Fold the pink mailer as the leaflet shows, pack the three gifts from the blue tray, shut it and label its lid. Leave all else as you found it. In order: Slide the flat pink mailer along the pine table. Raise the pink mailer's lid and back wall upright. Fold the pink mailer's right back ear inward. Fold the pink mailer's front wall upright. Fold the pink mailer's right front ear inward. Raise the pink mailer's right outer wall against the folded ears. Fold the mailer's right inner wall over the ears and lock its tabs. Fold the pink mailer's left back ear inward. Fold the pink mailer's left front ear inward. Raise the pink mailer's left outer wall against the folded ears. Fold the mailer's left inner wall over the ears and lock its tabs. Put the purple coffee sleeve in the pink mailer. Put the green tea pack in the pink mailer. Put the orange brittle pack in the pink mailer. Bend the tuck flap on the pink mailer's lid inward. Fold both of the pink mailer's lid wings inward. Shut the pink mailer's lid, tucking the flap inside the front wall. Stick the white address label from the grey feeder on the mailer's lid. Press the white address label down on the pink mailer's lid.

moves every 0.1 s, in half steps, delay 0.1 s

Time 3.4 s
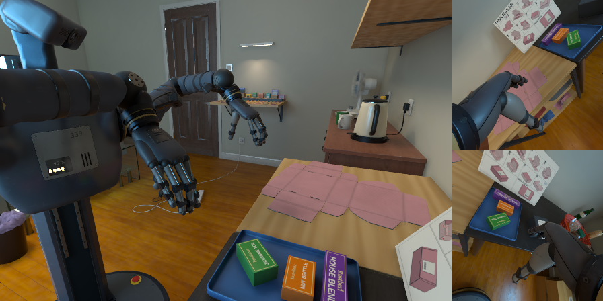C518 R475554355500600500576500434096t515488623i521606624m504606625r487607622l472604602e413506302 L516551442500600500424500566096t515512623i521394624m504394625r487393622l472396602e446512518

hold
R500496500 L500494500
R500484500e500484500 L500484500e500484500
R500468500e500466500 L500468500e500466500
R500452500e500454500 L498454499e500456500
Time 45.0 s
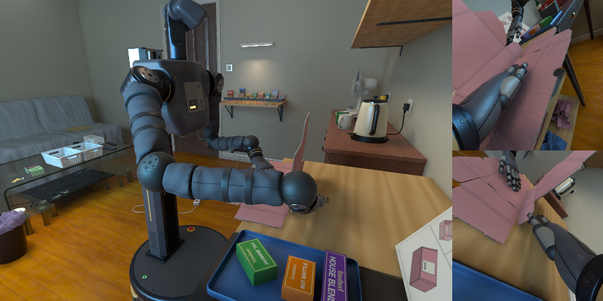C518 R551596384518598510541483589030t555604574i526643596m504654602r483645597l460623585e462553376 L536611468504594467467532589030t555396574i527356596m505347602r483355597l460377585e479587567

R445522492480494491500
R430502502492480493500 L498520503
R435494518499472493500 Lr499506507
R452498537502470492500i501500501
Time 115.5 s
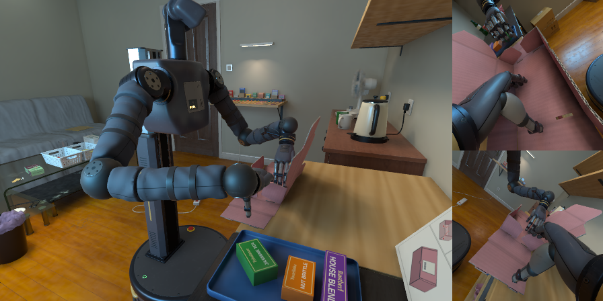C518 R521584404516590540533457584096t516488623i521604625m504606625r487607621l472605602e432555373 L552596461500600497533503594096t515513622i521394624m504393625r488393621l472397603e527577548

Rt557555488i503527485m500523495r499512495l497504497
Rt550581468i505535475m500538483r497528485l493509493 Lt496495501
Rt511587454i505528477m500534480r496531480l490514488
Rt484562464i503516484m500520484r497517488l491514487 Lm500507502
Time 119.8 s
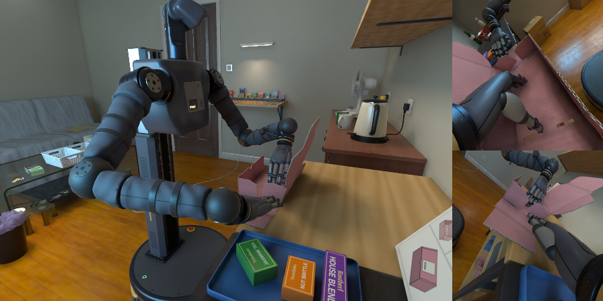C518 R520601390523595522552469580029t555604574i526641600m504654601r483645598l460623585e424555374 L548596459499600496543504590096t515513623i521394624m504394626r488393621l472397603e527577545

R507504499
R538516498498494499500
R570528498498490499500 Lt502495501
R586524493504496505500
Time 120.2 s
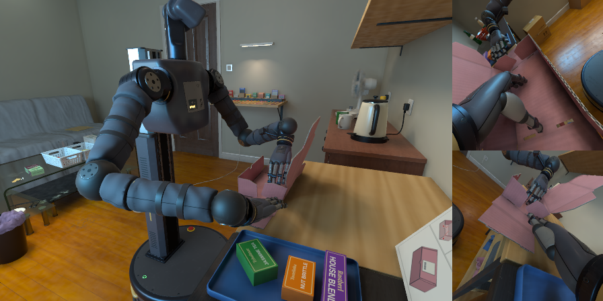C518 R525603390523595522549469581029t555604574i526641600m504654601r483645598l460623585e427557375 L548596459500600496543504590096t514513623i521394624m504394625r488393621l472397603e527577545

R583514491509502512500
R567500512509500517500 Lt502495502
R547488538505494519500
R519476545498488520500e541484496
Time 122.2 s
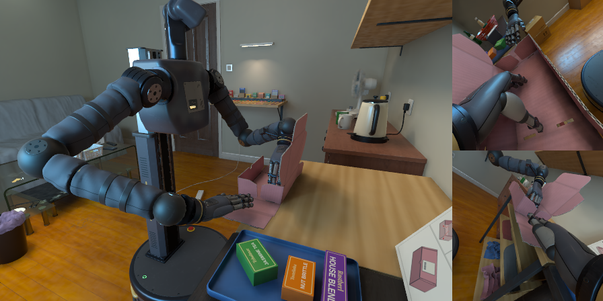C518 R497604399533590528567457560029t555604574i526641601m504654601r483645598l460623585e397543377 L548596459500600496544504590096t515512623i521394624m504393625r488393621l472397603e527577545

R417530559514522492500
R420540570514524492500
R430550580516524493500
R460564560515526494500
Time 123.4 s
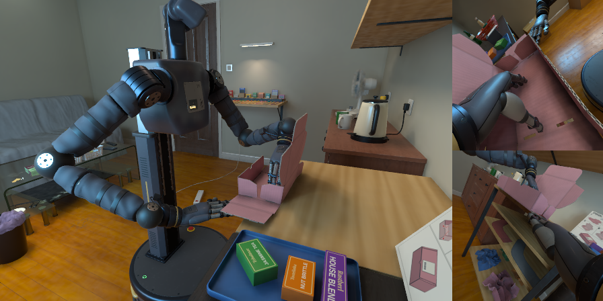C518 R489617418549583528578445528028t555604574i526641601m504653604r483645598l460623585e378558407 L548596459500600496544504590096t515512623i521394624m504393625r488393621l472397603e527577545

R521434466481462505500m500502497e543428382
R536428460485452503500
R547424457491448504500i499503496
R555424460495450504500i498504495m501507491e587494434 Lt501494502
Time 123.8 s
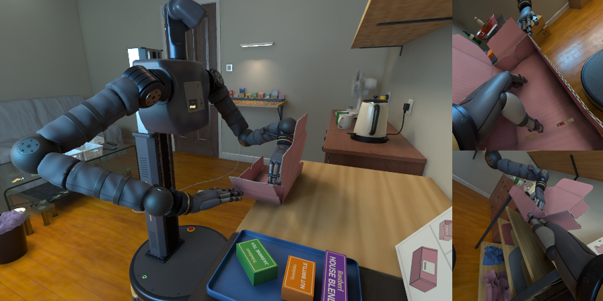C518 R494603411537588529568453557025t555604574i529640601m504647609r483645598l460623585e387544384 L548596459500600497543503590096t515513622i521394624m503393625r488393621l472397603e527577545

R562426466498454503500m501507491e589534465 Lt501493502
R569430479498460503500i500503496m500507490e597556483
R569436491495466504500m500506490e605548485 Lt501492502m501500501
R549458498496478503500i501502497m500506491e573524488
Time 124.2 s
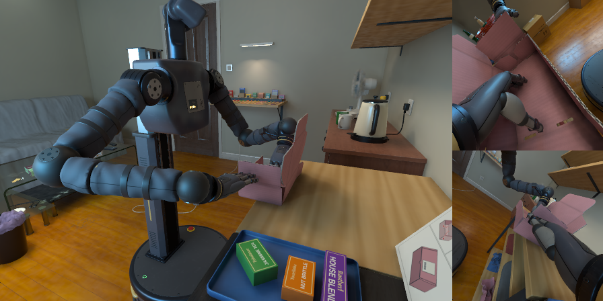C518 R506588405523590537547457577028t555604574i526641600m505652605r483645598l460623585e406548374 L548596459500600497543503590096t515512623i521394624m503393625r488393621l472397603e527577545

R522484498m500504492
Rm500502494 Lt501492502m501501502
R501500498m500499499 Lt501492502
Rm500501499 Lt501493502
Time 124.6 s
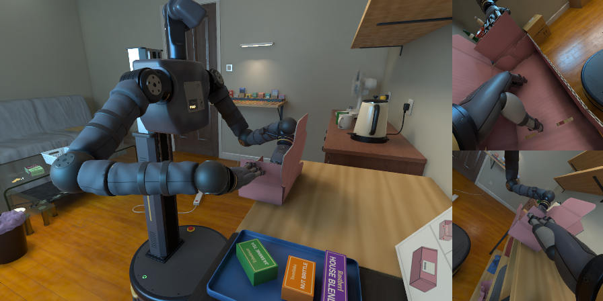C518 R510584405520591537542458580029t555604574i527641600m505655596r483645598l460623585e416551373 L548596459500600497543503590096t516512623i521394624m503393625r488393621l472397603e527577545

Rm500501500 Lt501494501m502502501
Rm499501501 Lt500495501
Lt500496501
Rm499500502 Lt500496501
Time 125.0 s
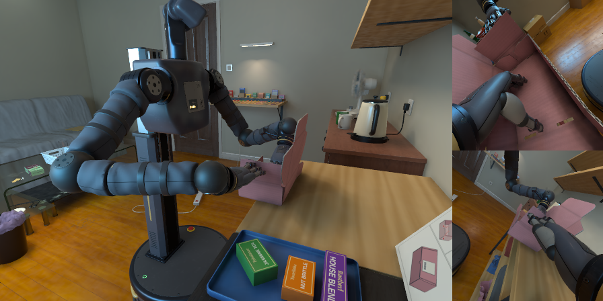C518 R510584405520591537542458580030t555604574i527641600m505656597r483645598l460623585e416551373 L548596459500600496543503590096t516512623i521394624m504393625r488393621l472397603e527577545

Rm499499502 Lm502502501
Lm502502501
Rm499500500
Rt504498501i500501498m500499501
Rt519481512i498493507m500493508r500498502 Lm502503501
Rt522453530i496482515m500483514r502490510l502497504 Lt499495501
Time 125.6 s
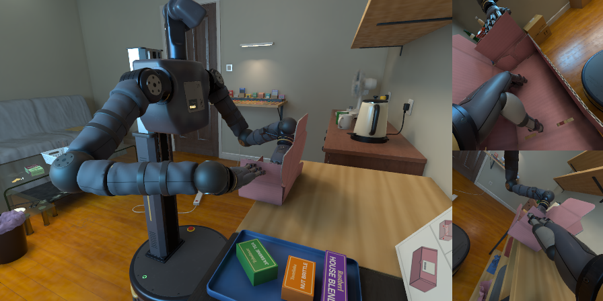C518 R510584405520591537542458580030t556603574i527641601m504655599r483645598l460623585e416551373 L548596459500600496543503590096t516512623i521394624m504393625r488393621l472397603e527577545

Rt499425544i496473519m500465522r503481515l505492509
Rt456411539i497475514m500467517r504476516l510484515
Rt445430520m500473510r503474513l510484513
Rt459461504m500484504r502481508l506490507
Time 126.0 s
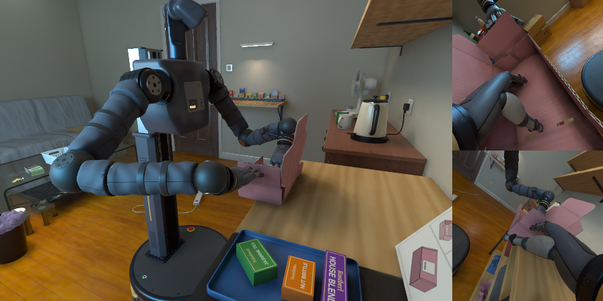C518 R510584405520591537542458580072t561529620i522611622m504622621r486625613l466614595e416551373 L548596459500600497543503590096t515512623i521394624m504393625r488393621l472397603e527577545

Rt482482497r501487505l502496503
Rt491493498i500503499m500495501r500496502 Lm502504501
Rt494497499
Rr500501500
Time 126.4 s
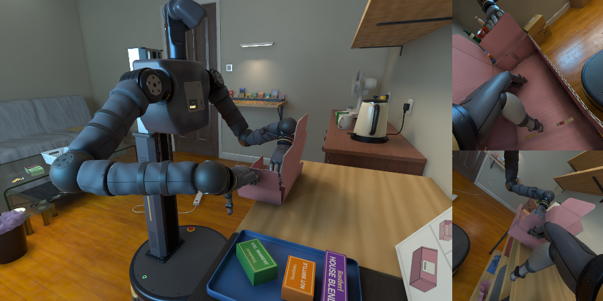C518 R510584405520591537542458580096t519489623i521603625m504606625r488605622l471605602e416551373 L548596459500600497543503590096t515512623i521394624m504393625r488393621l472397603e527577545

hold
Rm500501500 Lm502505502
hold
Rm500502499
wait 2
Rm500502500
Lm503506502
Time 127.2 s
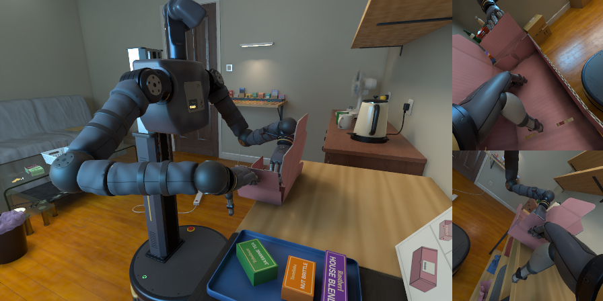C518 R510584405520591537542458580096t515488623i521604625m504606625r488606622l472604602e416551373 L548596459500600496543503590096t516512623i521394624m504393625r488393621l472397603e527577545

Lt498496500
hold
hold
Lt498494501
hold
Rm499501499
Lm502507501
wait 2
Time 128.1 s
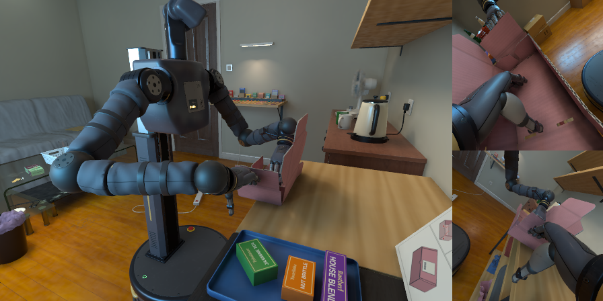C518 R510584405520591537542458580096t515488623i521604625m503606625r488606622l472604602e416551373 L548596459500600496542503590096t515513622i521394624m504393625r488393621l472397603e527577545

hold
Rm500501500 Lt498494502
hold
Lm502507502
Rm501501501
Lt497494501
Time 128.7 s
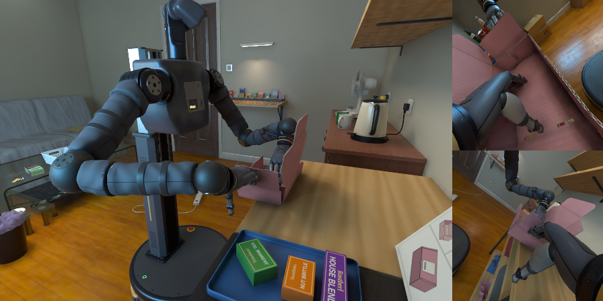C518 R510584405520591537542458580096t515488623i521604625m504607625r488606622l472604602e416551373 L548596459500600496542503590096t515513622i521394624m504394625r488393621l472397603e527577545

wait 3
Rm500500499
hold
hold
Rm500500499
Rm501500500
Rm500500501
Rm500501501 Lm503508502
hold
R510492503503500499500t500504502i500495501m500495500r500495500l500497502
R524470514512498495500
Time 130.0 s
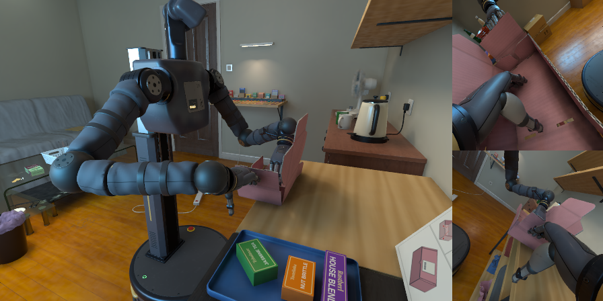C518 R510584405520591537542458580096t515488623i521604625m504606626r488606622l472604602e416551373 L548596459500600496542503591096t515512623i521394624m504393625r488393621l472397603e527577545

R536454522518498492500t500505501i500497500l500497502
R538454526517498491500i500505499m500502500r500498499
R534466528513498493500t500511503i500502500m499500500r500497500l500497501
R528480532509498496500t500523503i500495501m500496500
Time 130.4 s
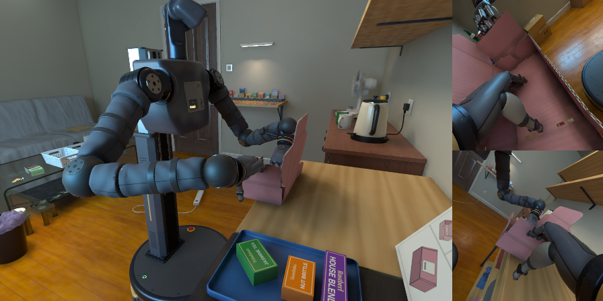C518 R517575411524585547539447575091t515494624i521598627m504601626r488600622l472600605e421554374 L548596459500600496542503591096t515512623i521394624m504393625r488393621l472397603e527577545

R524494534t501536501i499485502m500491500
R523502536t501532498i499484502m500492500r500498500
R522508535t501515497i500491500r500497500l500501500
R519510531t499486498i501495497m500488500r500484500l500495502
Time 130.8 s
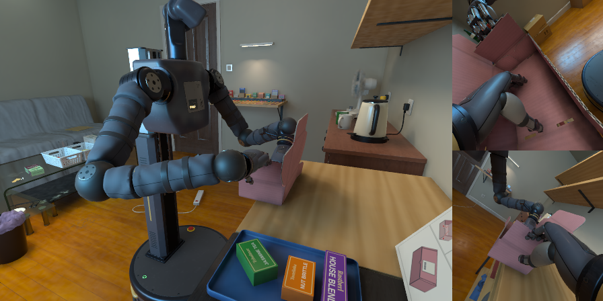C518 R522573418525583550537444574042t516531626i520583629m504592626r488597622l473595607e426558376 L548596459500600496542503591096t515512623i521394624m504393625r488393621l472397603e527577545

R515514527t498473499i501507497m500497500r500490500l500496502
R512516523m500500499r500495499 Lm502509502
R513518521t500495499i500500499m500495499r500495499l500493501
R513518518t500500499i500500499m500496499r500498500l499498500
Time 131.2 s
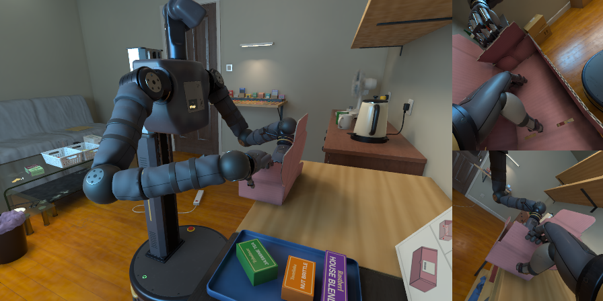C518 R524576424525583550538444574063t515508625i521584626m504587625r488586622l473590609e429561378 L548596459500600496542503591096t515512622i521394624m504393625r488393621l472397603e527577545

R512522516t500502500m500498500l499500500
R510524515l500502499
R509522512497500501500t500502500i500499500m500500501r500497500l500500499 Lt498495501
R509522509494500503500t500509499i500495500m500499500l500498499
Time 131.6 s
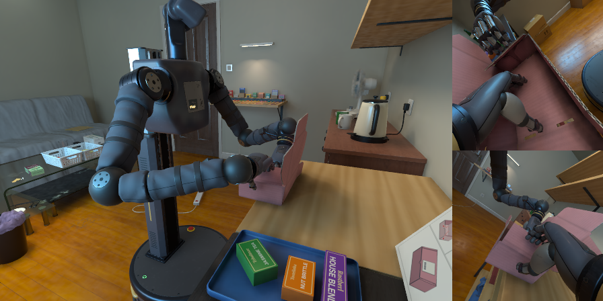C518 R526580427525583550537444574058t515510624i521584625m504582624r488584622l473584611e431563380 L548596459500600496542503590096t515512622i521394624m504393625r488393621l472397603e527577545

R509522508491500504500t501517498i500490500m500497500r500495500l499498498 Lm503509502
R510524506486500508500t502527495i500485498m500493499
R510526503480500512500t502524495i499485498m500491499r500493500l499495498
R509526505471500516500t501517496r500493500l500495499
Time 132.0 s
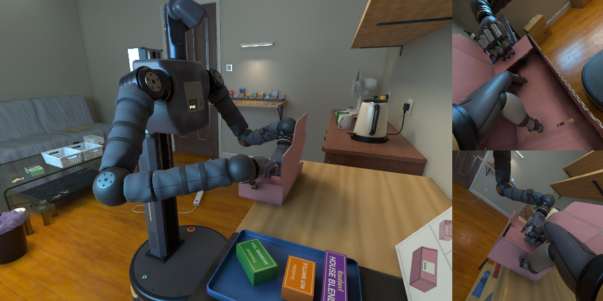C518 R527584428522588543540452578034t516526622i521575625m504577624r488579622l473580609e433563380 L548596459500600496542503590096t515512622i521394624m504394625r488393621l472397603e527577545

R509528509468500516500t499507499i500494499m500497500
R508528511473500515500t498498502i500498500m500500501l500498500e527486488
R508524511480500512500t499498501i500501500m500502501 Lm502507501
R506520506481500510500t500502500i500502501
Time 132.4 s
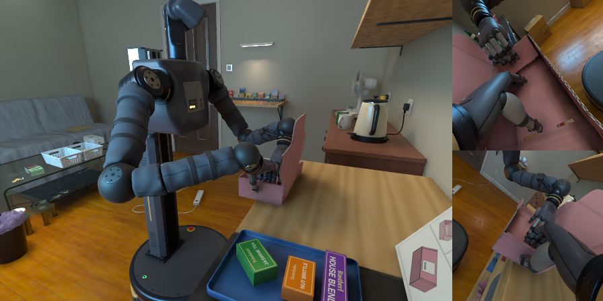C518 R528588428512596523543474586031t516526623i521571624m504573624r488572622l473575609e438560377 L548596459500600496543504590096t514512623i521394624m505396626r488393621l472397603e527577545

R503518502477500512500t501510498i500495500m500496500r500495500l500495500 Lt499496500m501505501
R502520501473500515500t502511498
R501518498472500517500t502511498i500493500m500495500r500498499 Lt500496501m501503502
R499516497476500514500t502512497i500494499m500496499r500498499l500497500 Lt499494501m500503502
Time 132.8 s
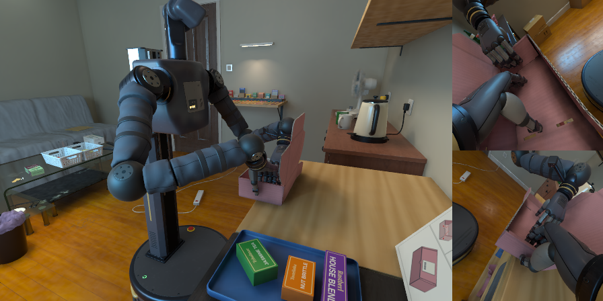C518 R528591428504600506545493589025t516529623i521569625m504570625r488568622l472570609e444558376 L548596459500600496543503590096t514512622i521394624m505397625r488393621l472397603e527577545

R499512497481500510500t502512497i500493499m500496499l500497500 Lt500495502m500502502
R501510498t501512497i500492499m500496500l500497500 Lm500501501
Rt502513496i500491498 Lt501495501m500501501
R498510495t502515495i500491498m500495499l500498500 Lm500500501
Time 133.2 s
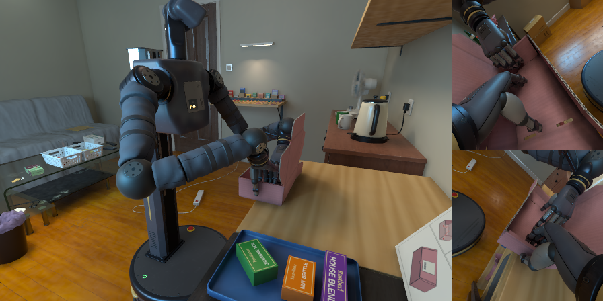C518 R528592428499600495545505589021t516532623i521567625m504568625r488568621l472567609e449557376 L548596459500600496543504590096t514512623i521394624m505397626r488393621l472397603e527577545

R500510496502500501500t502516495i499490498r500499500 Lt501496500m499500501
R498510495508500498500t502517494 Lt501495501m499499501
R497508494517500494500t502519493i499488497m500494498r500498500l500499500
R498506492525500489500t503520493i500488497m500494499l500499500 Lt502496501
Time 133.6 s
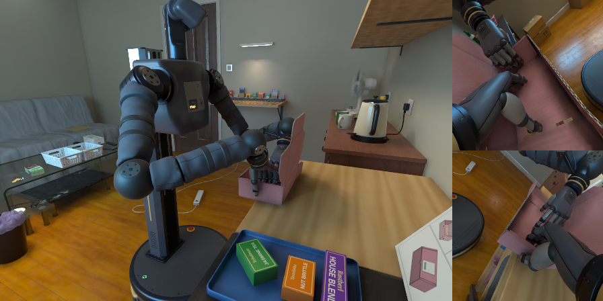C518 R527592427501600500545500589019t516533622i520567625m504568625r488567621l472565609e448557376 L548596459500600496543504590096t514511622i521394624m505396626r488393621l472397603e527577545

R498504492531500485500t503520493i500487497m500493499r500498500 Lm499498500
R498502492535500483500t503521492i500486496m500492498r500497499l500499500
R498500492534500485500t503521492i499484495m500491497l500498500 Lm498497500
R498500495527500488500t503522491r500496499 Lt502496501
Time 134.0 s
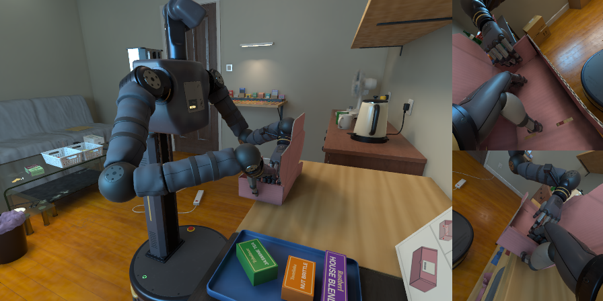C518 R527592427511597522543476587016t516535622i521566625m504567626r488567621l472565609e439559376 L548596459500600496544503590096t514512622i521394624m505396625r488393621l472397603e527577545

R500502496t504523491i500484495l501496499 Lm498497500
R501502498496502503500 Lt503496501m498496500
R503504502481502510500t504524490i500485495m501493497
R504508505472502514500t504524489i499484494m501493497r500497499
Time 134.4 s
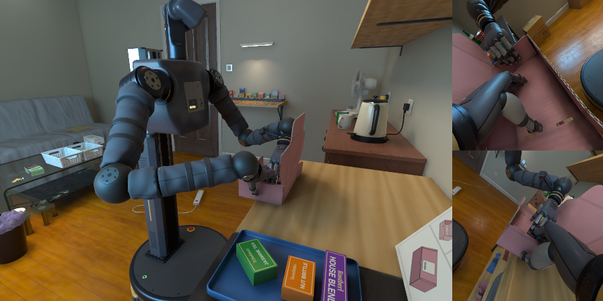C518 R527592426513596526543471586013t516537622i521564625m504565625r488565621l472565609e436560377 L548596459500600497544503590096t514511622i521394624m505396625r488393621l472397603e527577545

R504512505468502516500t504525488 Lm497495501
R504516505467500518500t504527487i499484494m500493497
R503520502469500519500
R502522501475502516500 Lt504496501m498495500
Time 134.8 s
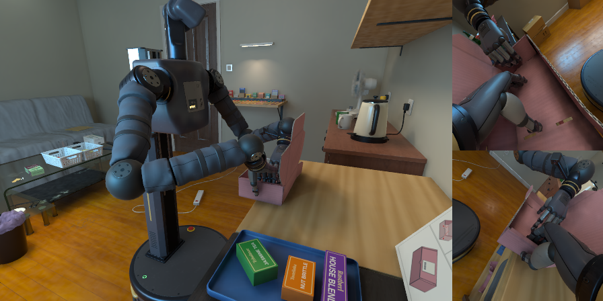C518 R527592427503600503545496589012t516535622i521563624m505563623r487564620l473562609e444557375 L548596459500600496544503590096t514511622i521394624m503394626r488393621l472397603e527577545

R501524498482502513500t505529485m500495499r500499500
Rt503528487m500494499r500498500
Lt505497501
hold
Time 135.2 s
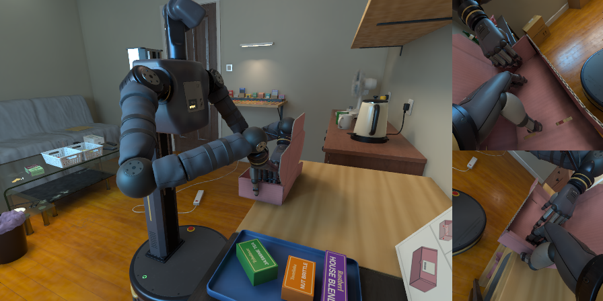C518 R527592427498600493545507589013t516534623i521562623m504563623r487563620l473562609e450556375 L548596459500600497544503590096t514511622i521394624m503392626r488393621l472397603e527577545

Lm500498500
Lt505497501
Lt506497501
hold
Lm500499500
hold
R498520492511500497500
R497516489530500487500
R495510488540500481500
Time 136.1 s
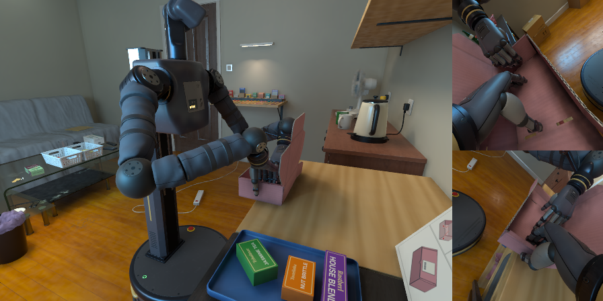C518 R527592427499600497545503589013t516534623i521562623m504562623r487562620l473562609e448556375 L548596459500600497544503590096t515511622i521394624m504392625r488393621l472397603e527577545

R497506489539500480500i500485495r501497499 Lm499500500
R499504493531500485500t503525488m500493497l500499500
R501502498525502489500 Lt505496501m499500500
R503498502518502492500t503524489i499484495m500492498r500497500l500497500
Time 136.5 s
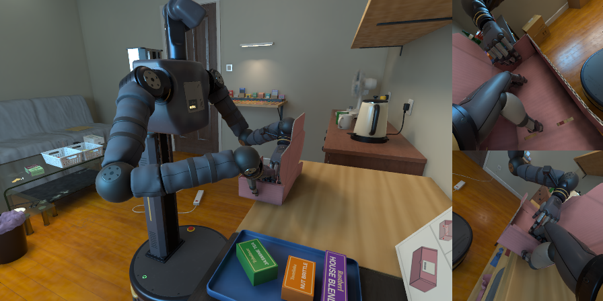C518 R526592426512597523543474586005t516540621i521559623m504560623r488562620l473563609e437559376 L548596459500600497544503590096t515512622i521394624m504393625r488393621l472397603e527577545

R503498502510500494500r500499500l500496499 Lm499500501
R504498505501500498500r500498500l501495499
R504500505490502506500 Lm499500502
R506504506478502511500m500495497
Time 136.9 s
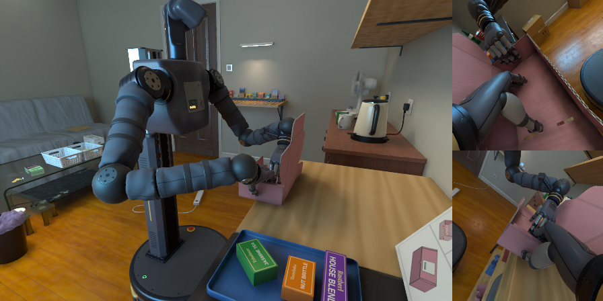C518 R527592426515594530542467584004t516539622i522557624m504558624r488560621l473563609e435560376 L548596459500600497544502590096t516512622i521394624m504393624r488393621l472397603e528577545

R505508507469500515500r500498500
R507514508463500521500 Lm499501501
R506518510460500523500
R507522508460500521500r500498499l500499500
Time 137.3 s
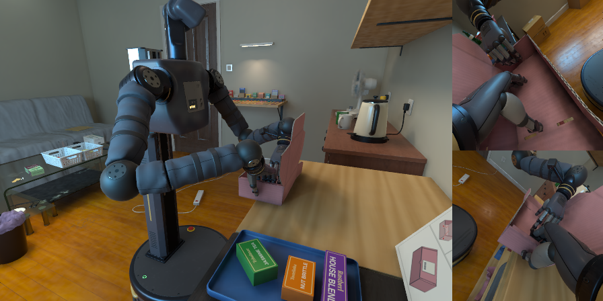C518 R527592426505599509545490589004t516539622i522557624m504558623r488559621l473560609e443557375 L548596459500600497544503590096t515512622i521394624m504393625r488393621l472397603e527577545

R505526507467500518500
R504526505479502513500t503527487i499487494m501496499r500498499
hold
R501524498498500503500
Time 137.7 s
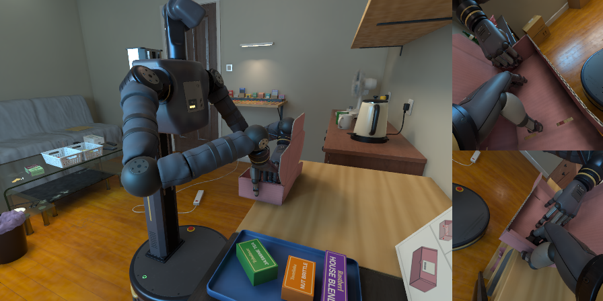C518 R527593427494599486545516588004t516538622i522556623m504557622r488558620l473559609e453555376 L548596459500600496544503590096t515512622i521394624m504393625r488393621l472397603e527577545

R501522498
hold
Lm500502501
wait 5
Lm500502501
hold
hold
Lm501503501
hold
Lt506496502
hold
hold
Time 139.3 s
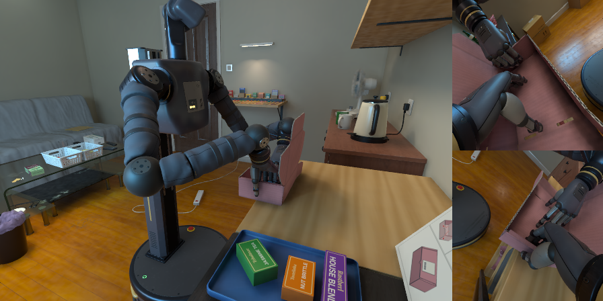C518 R527593427493599485545517588004t516537622i522556623m505557622r488557620l473559609e454555376 L548596459500600496544503590096t515512622i521394624m504393625r488393621l472397603e527577545

Lt506496501
Lt506497500
hold
hold
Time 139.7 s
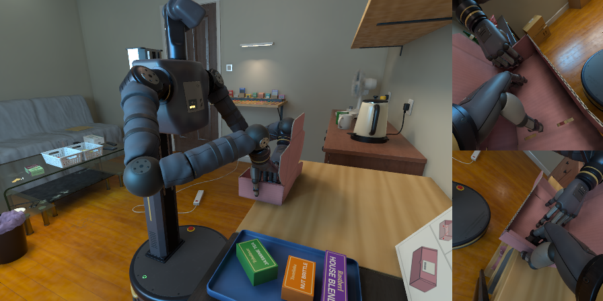C518 R527593427493599485545517588004t516537622i522556623m505557622r488557620l473559609e454555376 L548596459500600496544503590096t515512622i521394624m504394625r488393621l472397603e527577545

Lm500503501
Lt506496501
Lt508496501
Lt506496501
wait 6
Lt505496501
Lm500504501
hold
hold
hold
hold
hold
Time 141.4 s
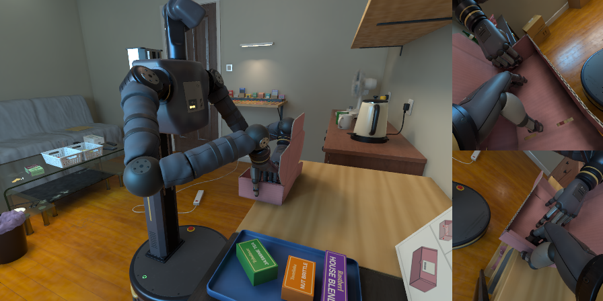C518 R527593427493599485545517588004t516537622i522556623m505557622r488557620l473559609e454555376 L548596459500600497544503590096t516512622i521394624m504393625r488393621l472397603e527577545

hold
hold
Lm500504502
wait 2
Lt505496501
hold
R504502497500500500500
Lt504496501
hold
Lm500504501
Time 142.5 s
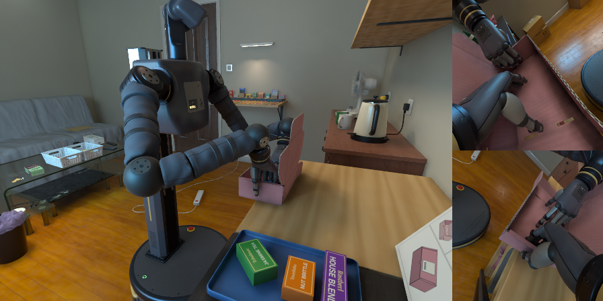C518 R527592426493599485545516588004t517538622i522556623m505557623r488558620l473559609e454555376 L548596459500600496544503590096t516512622i521394624m504393625r488393621l472397603e527577545

R503502499
hold
hold
Lt503495501
R503502499
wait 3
Lm499505501
Rt501515494i499493497m500497499r500499500 L499508502
Rt500501500i500499500m500499500r500499500 L499480502
Rt500499500i500501500m500501500r500501500l500501500 L501444507
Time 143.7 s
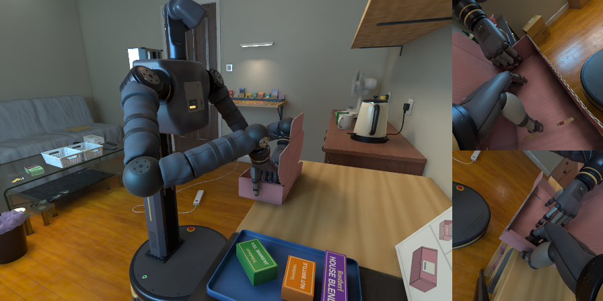C518 R527592426494599485545516588004t517538622i522557623m505558623r488558620l473559609e454555376 L548596459500600497544503590096t516511622i521394624m504393625r488393621l472397603e527577545

Rt500498500i500503500m500503500r500503500l500503500 L501406519497492501500t499501501m500499500
Rt500498499i500504500m500504500r500505500l500505500 L503402531496488500500t497503500m501496499
Rt500492500i500508501m500508501r500508500l500509500 L510426544494486499500t497503500
R499498502502500501500t499482501i500518501m500516501r500514501l499516501 L520456555494486499500t498503499
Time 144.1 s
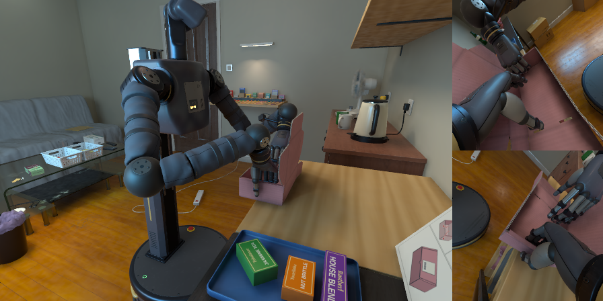C518 R527592426493599485545516588010t517535623i522560623m505561623r488561620l473562609e454555376 L548580463500600496539504592096t517510624i521394624m504396626r488393621l472397603e532574546

R497494501505500498500t499475502i499525502m500518502r500519501l499524501 L531482563496486500500m500499500e491500548
R498470499516502493500t499472501i499527501m500522502r500524501l499523499 L539494570496488500500e487502552
R497428496526504487500t499478501i499519501m500523501r500518501l500517496 L545498576496490500500
R499412497526502487500t499486500i500511500r500515500l500511496 L553498582496492500500
